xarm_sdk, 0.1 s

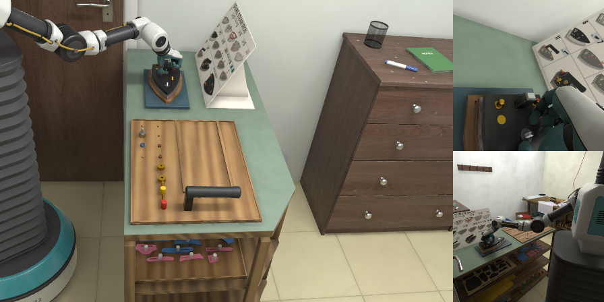R 679 -136 54, 1 0 -100, 95 31 1, 14, tips 18 26 107, 18 67 108, 7 43 74, -10 40 66, -21 39 60. Base. Camera -318 -1451 979, 58 54 -61, 75 -65 13
arm.set_servo_cartesian([679.2, -136.5, 53.9, 179.6, -0.1, 107.9])
arm.set_gripper_position(122)
arm.move_thumb(17.5, 26.4, 106.6)
arm.move_index(17.6, 67.2, 107.8)
arm.move_middle(6.5, 43.3, 73.8)
arm.move_ring(-9.9, 40.2, 66.0)
arm.move_little(-21.2, 38.8, 59.6)
base.move(0.0, 0.0, 0.0)

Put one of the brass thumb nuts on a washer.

arm.set_servo_cartesian([679.2, -136.5, 62.0, 179.6, -0.1, 107.9])
arm.set_gripper_position(125)
arm.move_thumb(17.7, 26.8, 106.9)
arm.move_index(17.6, 67.4, 107.8)
arm.move_middle(6.6, 43.3, 73.9)
arm.move_ring(-9.9, 40.3, 65.4)
arm.move_little(-20.9, 38.7, 59.6)
base.move(0.0, -0.1, 0.0)
